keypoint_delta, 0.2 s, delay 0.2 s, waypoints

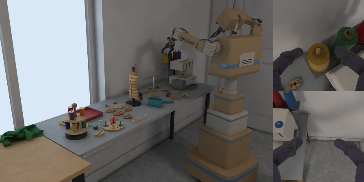R 780 241 2637, -54 71 46, 65 0 76, 53, tips 0 -35 146, 0 34 146. L 297 385 2532, -22 71 67, 95 -1 32, 52, tips 0 35 146, 0 -34 146. Base. Camera 721, 0 30 95, 100 0 0

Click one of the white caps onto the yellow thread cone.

R498500499505499505500500496i500500500 L500501499502500501494499498t500499500i500499500 B500500500
